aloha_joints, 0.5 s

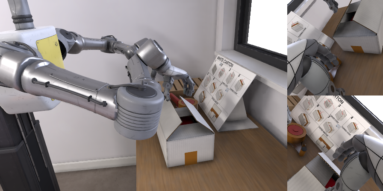R joints 65 41 -67 124 39 -82 75, 595 -11 1017, 3 4 -100, 94 33 4, 74, tips 11 6 134, 25 96 135, 7 97 135, -11 97 131. L joints 44 69 -52 132 58 -59 34, 551 206 969, -5 0 -100, -77 64 4, 56, tips 13 -15 134, 25 -86 136, 6 -87 135, -11 -87 131. Torso joints 752. Base. Camera 429 -822 1365, 3 92 -38, 99 -7 -9
[0.769, 1.202, -0.915, 2.295, 1.016, -1.035, 0.590, 0.54, 0.013, -0.015, 0.134, 0.025, -0.086, 0.136, 0.006, -0.087, 0.135, -0.011, -0.087, 0.131, 1.141, 0.722, -1.173, 2.171, 0.680, -1.436, 1.316, 0.71, 0.011, 0.006, 0.134, 0.025, 0.096, 0.135, 0.007, 0.097, 0.135, -0.011, 0.097, 0.131, 0.752, 0.000, 0.000, 0.000]

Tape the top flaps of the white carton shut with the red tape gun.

[0.722, 1.174, -0.898, 2.101, 0.823, -1.143, 0.938, 0.54, 0.013, -0.015, 0.134, 0.025, -0.087, 0.136, 0.007, -0.087, 0.135, -0.012, -0.087, 0.131, 1.142, 0.589, -1.259, 2.086, 0.604, -1.584, 1.511, 0.72, 0.011, 0.006, 0.134, 0.025, 0.096, 0.135, 0.007, 0.096, 0.135, -0.011, 0.097, 0.131, 0.751, 0.000, 0.000, 0.000]
